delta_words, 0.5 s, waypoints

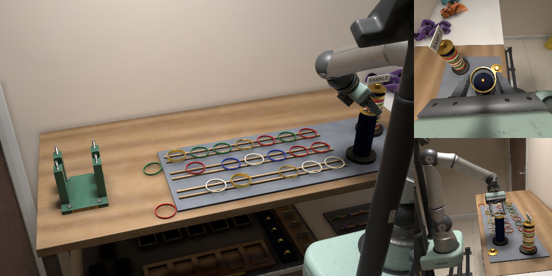R 462 669 1218, 66 71 26, 36 0 -93, 59. Camera 856, -1 53 85, 100 2 0

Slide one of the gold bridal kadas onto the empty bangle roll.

R left 2 down 88 away 1 close 5
